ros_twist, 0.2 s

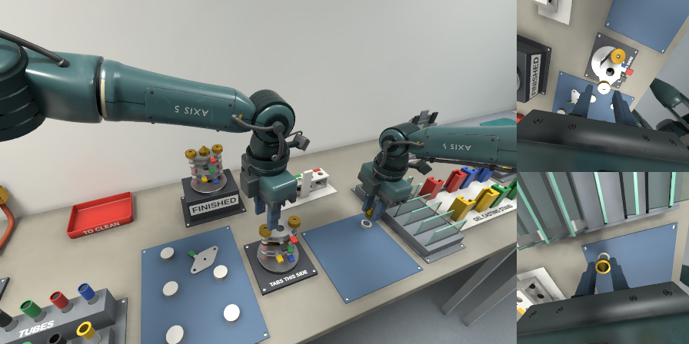R 550 -291 50, -1 1 -100, -94 -34 0, 25. L 444 -17 150, 0 0 -100, -88 -48 0, 36. Base. Head 0 37. Camera 116 0 505, 80 0 -60, -1 -100 0

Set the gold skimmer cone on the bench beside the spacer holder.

right_twist: {linear: {x: -0.003, y: 0.004, z: -0.055}, angular: {x: 0.00, y: 0.00, z: 0.00}}
right_gripper: {position: 0.022}
left_twist: {linear: {x: 0.000, y: 0.000, z: 0.000}, angular: {x: 0.00, y: 0.00, z: 0.00}}
left_gripper: {position: 0.036}
cmd_vel: {linear: {x: 0.000, y: 0.000}, angular: {z: 0.00}}
head: {pan: 0.00, tilt: 0.00}
